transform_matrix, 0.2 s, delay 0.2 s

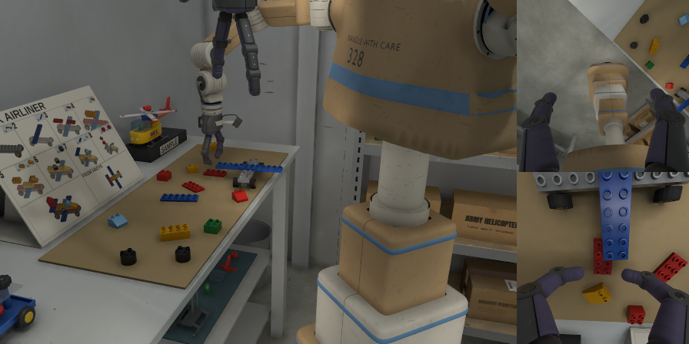R 246 -519 845, 0 0 -100, 65 76 0, 46, tips 0 -32 130, 0 31 131. L 407 45 1196, 0 0 -100, 0 -100 0, 126, tips 0 75 146, 0 -74 147. Base. Camera 684 723 1326, -40 -84 -36, -91 42 0
right matrix: -0.756 0.655 0.000 0.246 0.655 0.756 0.000 -0.519 0.000 0.000 -1.000 0.845; gripper: 0.046; thumb: 0.000 -0.032 0.130; index: 0.000 0.031 0.131
left matrix: 1.000 -0.001 -0.001 0.407 -0.001 -1.000 0.003 0.045 -0.001 -0.003 -1.000 1.196; gripper: 0.126; thumb: 0.000 0.075 0.146; index: 0.000 -0.074 0.147
base: 0.000 0.000 0.000

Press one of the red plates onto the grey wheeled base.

right matrix: -0.761 0.648 -0.001 0.247 0.648 0.761 0.001 -0.520 0.002 0.000 -1.000 0.818; gripper: 0.045
left matrix: 1.000 -0.001 0.000 0.407 -0.001 -1.000 0.002 0.045 0.000 -0.002 -1.000 1.196
